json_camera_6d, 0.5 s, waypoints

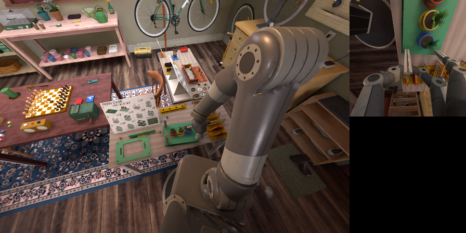R 176 109 839, 16 45 88, -16 -86 48, 12, tips 0 -19 175, 30 95 176, 0 17 177, -30 96 176. Base. Head 16 58. Camera 945, 0 -52 -85
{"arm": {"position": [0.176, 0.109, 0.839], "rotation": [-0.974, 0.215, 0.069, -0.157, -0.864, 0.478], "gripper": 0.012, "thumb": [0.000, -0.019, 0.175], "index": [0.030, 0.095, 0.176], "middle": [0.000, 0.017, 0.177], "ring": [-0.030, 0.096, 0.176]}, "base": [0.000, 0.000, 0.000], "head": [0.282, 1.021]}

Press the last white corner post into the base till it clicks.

{"arm": {"position": [0.176, 0.113, 0.847], "rotation": [-0.974, 0.215, 0.069, -0.157, -0.864, 0.478], "gripper": 0.000, "thumb": [0.000, 0.001, 0.166], "index": [0.030, 0.095, 0.176], "middle": [0.000, -0.016, 0.160], "ring": [-0.030, 0.096, 0.176]}, "base": [0.000, 0.000, 0.000], "head": [0.280, 1.021]}
